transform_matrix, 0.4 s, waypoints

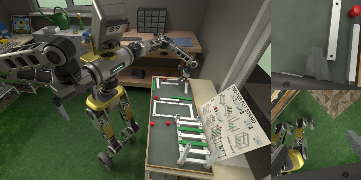R 247 -319 474, 0 0 -100, 0 -100 0, 110. L 287 539 90, -38 -18 -91, -42 91 0, 0. Base. Camera 612 -463 844, -48 59 -66, 78 62 -1
right matrix: 1.000 0.000 0.001 0.247 0.000 -1.000 0.001 -0.319 0.001 -0.001 -1.000 0.474; gripper: 0.110
left matrix: -0.828 -0.415 -0.377 0.287 -0.376 0.910 -0.177 0.539 0.416 -0.005 -0.909 0.090; gripper: 0.000
base: 0.000 0.000 0.000

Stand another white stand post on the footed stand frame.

right matrix: 1.000 0.000 0.000 0.247 0.000 -1.000 0.000 -0.319 0.000 0.000 -1.000 0.474
left matrix: -0.740 -0.519 -0.428 0.235 -0.449 0.855 -0.260 0.627 0.501 -0.001 -0.866 0.062
